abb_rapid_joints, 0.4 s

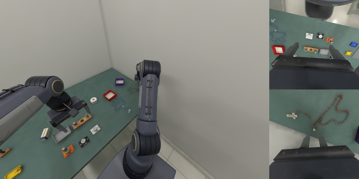R joints 42 33 -11 70 -12 52 18, 399 -657 51, 8 -17 -98, 90 44 0, 30. L joints -46 31 2 82 -15 82 52, 373 -62 242, 0 0 -100, 0 100 0, 110. Torso joints 441. Camera 22 -67 658, 44 -57 -70, -79 -61 0
T_ROB_R: MoveAbsJ [42.2,32.6,-10.7,70.3,-11.7,52.0,18.3], vmax, fine, tool0;
T_ROB_R: g_MoveTo 30.0;
T_ROB_L: MoveAbsJ [-46.0,30.9,2.3,82.2,-14.6,82.3,52.1], vmax, fine, tool0;
T_ROB_L: g_MoveTo 110.0;
Set_torso [441.1];

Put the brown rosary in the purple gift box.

T_ROB_R: MoveAbsJ [42.1,34.4,-11.9,70.7,-11.4,49.0,22.0], vmax, fine, tool0;
